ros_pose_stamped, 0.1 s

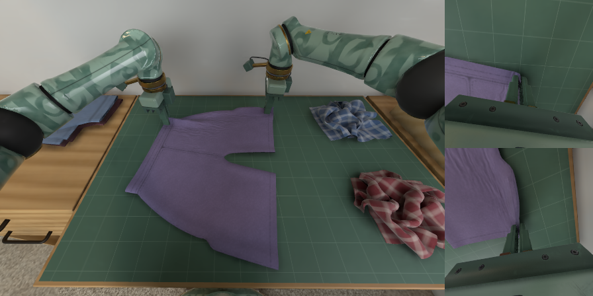R 680 -153 830, 0 1 -100, 99 -15 0, 5. L 635 183 821, 1 -1 -100, 99 -15 1, 6. Base. Head 0 52. Camera 225 0 1190, 62 0 -78, 0 -100 0
right_pose: {position: {x: 0.6800, y: -0.1532, z: 0.8298}, orientation: {x: -0.759, y: -0.651, z: -0.003, w: 0.002}}
right_gripper: {position: 0.0051}
left_pose: {position: {x: 0.6346, y: 0.1829, z: 0.8209}, orientation: {x: 0.760, y: 0.650, z: 0.001, w: 0.005}}
left_gripper: {position: 0.0056}
base: {forward: 0.0000, left: 0.0000, turn_left: 0.000}
head: {pan: 0.002, tilt: 0.901}

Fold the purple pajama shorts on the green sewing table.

right_pose: {position: {x: 0.6743, y: -0.1524, z: 0.8533}, orientation: {x: -0.759, y: -0.651, z: -0.002, w: 0.002}}
right_gripper: {position: 0.0004}
left_pose: {position: {x: 0.6305, y: 0.1841, z: 0.8319}, orientation: {x: 0.760, y: 0.650, z: -0.001, w: 0.003}}
left_gripper: {position: 0.0073}
head: {pan: 0.002, tilt: 0.902}
